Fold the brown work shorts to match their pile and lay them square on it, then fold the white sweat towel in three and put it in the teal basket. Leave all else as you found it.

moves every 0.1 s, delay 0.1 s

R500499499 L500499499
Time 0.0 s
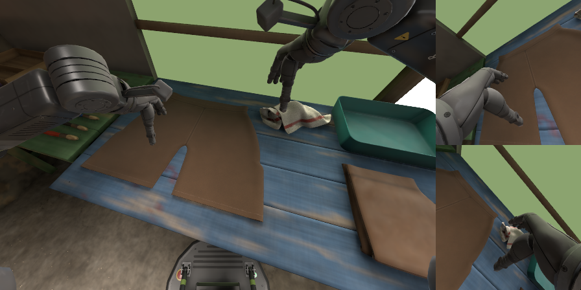C554 R541557332500600500500500600096t515488623i521606624m504606625r487607622l472604602e612536284 L459581326500600500500500400096t515512623i521394624m504394625r487393622l472396602e387556279 E500543

E490500
E466501
E433502
E401503
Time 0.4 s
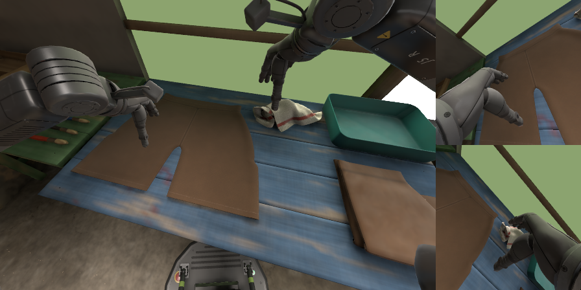C554 R529557336500600500488500599096t515488623i521606624m504606625r487607622l472604602e605536297 L448581320500600500512500401096t515512623i521394624m504394625r487393622l472396602e382556265 E493544

E378504
E371504
E379504
E402503
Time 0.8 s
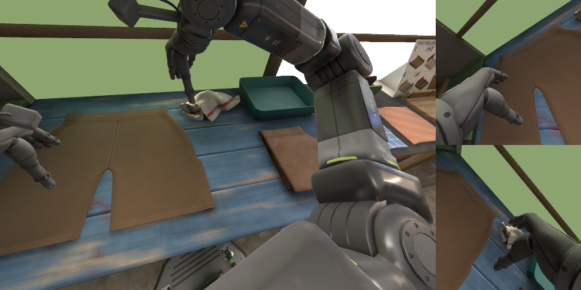C553 R478557336500600500445500584096t515488623i521606624m504606625r487607622l472604602e564536335 L413581286500600500555500416096t515512623i521394624m504394625r487393622l472396602e379556207 E466544

E437502
hold
hold
hold
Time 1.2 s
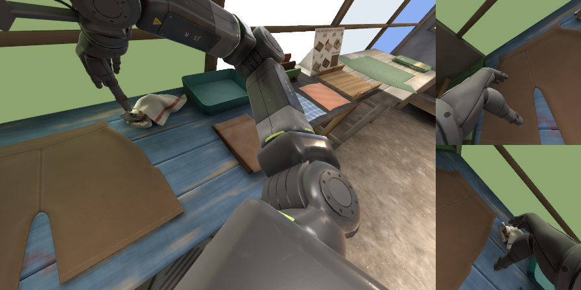C551 R450558325500600500424500565096t515488623i521606624m504606625r487607622l472604602e532536348 L401581259500600500576500435096t515512623i521394624m504394625r487393622l472396602e390556173 E450545

hold
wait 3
B494500492
B482500477
B468501460
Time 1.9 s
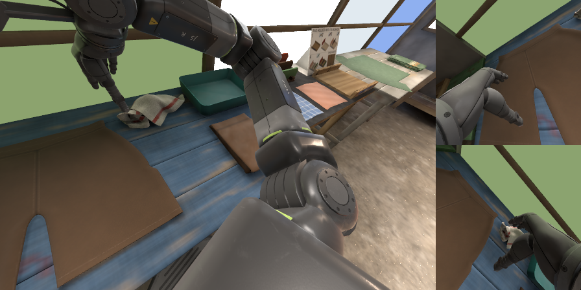C551 R449558325500600500424500565096t515488623i521606624m504606625r487607622l472604602e533536348 L401581258500600500576499435096t515512623i521394624m504394625r487393622l472396602e391556172 E450545

B457502447
B450503439
B451503439
B457502446
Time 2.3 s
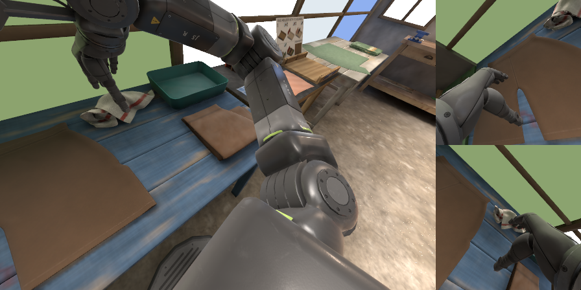C551 R450557324500600500424500565096t515488623i521606624m504606625r487607622l472604602e532536348 L402581258500600500576500435096t515512623i521394624m504394625r487393622l472396602e390556172 E450545

B468501459
B482501477
hold
hold
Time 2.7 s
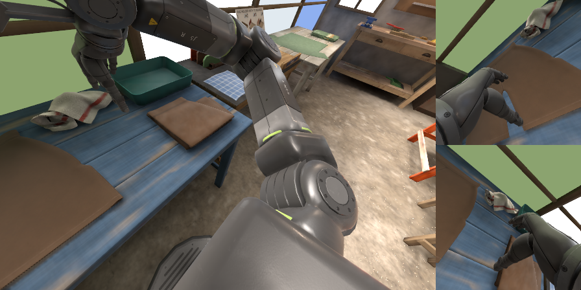C551 R449557325500600500424500565096t515488623i521606624m504606625r487607622l472604602e530536349 L400581259500600500576500435096t515512623i521394624m504394625r487393622l472396602e388556174 E450545

hold
hold
hold
hold
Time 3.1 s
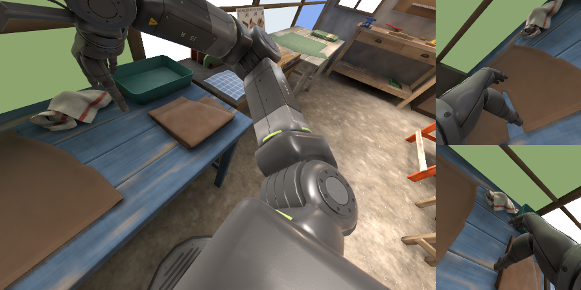C551 R449558325500600500424501565096t515488623i521606624m504606625r487607622l472604602e532536348 L401582258501600500576499435096t515512623i521394624m504394625r487393622l472396602e390556172 E450545

hold
hold
E501500
E517500
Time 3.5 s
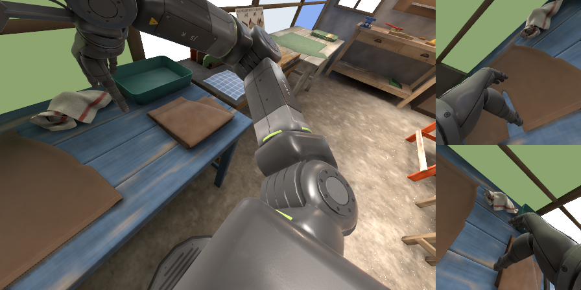C551 R449558325500600500424500565096t515488623i521606624m504606625r487607622l472604602e532536348 L401581258500600500576500435096t515512623i521394624m504394625r487393622l472396602e390556173 E450545

E544500
E573500
E588500
E580500
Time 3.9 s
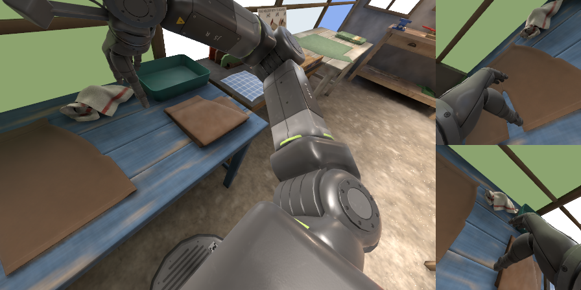C553 R469557334500600500438500579096t515488623i521606624m504606625r487607622l472604602e555535340 L409581278500600500562500421096t515512623i521394624m504394625r487393622l472396602e381556196 E461545

E553500
hold
hold
hold
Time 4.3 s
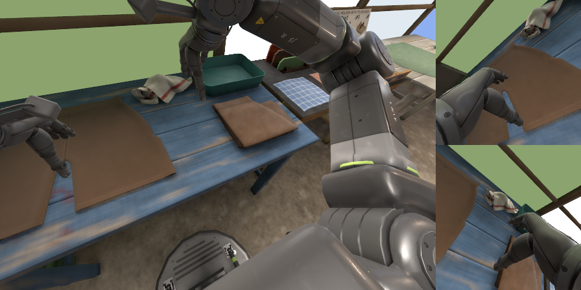C554 R494557339500600500458500591096t515488623i521606624m504606625r487607622l472604602e579535326 L422581299500600500542500409096t515512623i521394624m504394625r487393622l472396602e377555225 E475545

hold
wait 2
R501498499 L501498499
R501492498e499497499 L501492498e502502502
R501483497501500500500e499491497 L501483498501500500500e505501502
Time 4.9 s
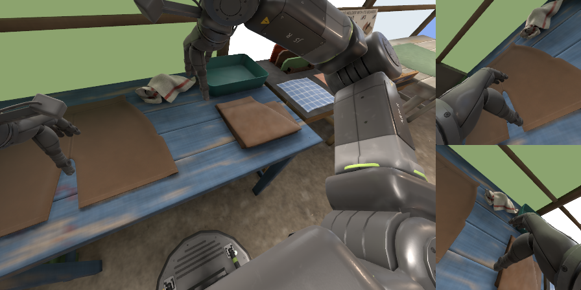C554 R495557339500600500459500591096t515488623i521606624m504606625r487607622l472604602e579535325 L423580299500600500542500409096t515512623i521394624m504394625r487393622l472396602e377556226 E475545

R501474497e498484496 L501475498e508498502
R501470497e498480495 L501471498e509493503
R501475499e499481495 L501475499500500501500e509491502
R500478500e500481494 L501478500e508490501
